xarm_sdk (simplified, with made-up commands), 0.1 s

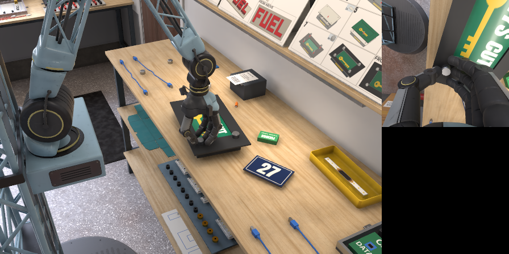R 504 -32 80, 0 0 -100, 98 19 0, 20, tips 0 -20 175, 30 14 176, 0 23 179, -30 13 176. Camera 98 -1019 869, 29 77 -57, 93 -37 -2
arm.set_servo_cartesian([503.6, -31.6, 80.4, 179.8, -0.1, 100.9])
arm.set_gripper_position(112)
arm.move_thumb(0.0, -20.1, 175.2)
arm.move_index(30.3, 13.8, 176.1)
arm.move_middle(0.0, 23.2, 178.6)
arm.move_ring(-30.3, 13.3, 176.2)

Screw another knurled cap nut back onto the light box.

arm.set_servo_cartesian([504.4, -31.7, 79.4, 179.8, -0.1, 77.6])
arm.set_gripper_position(28)
arm.move_thumb(0.0, -14.4, 173.6)
arm.move_index(30.3, 14.8, 177.1)
arm.move_middle(0.0, 13.9, 176.1)
arm.move_ring(-30.3, 13.5, 176.0)
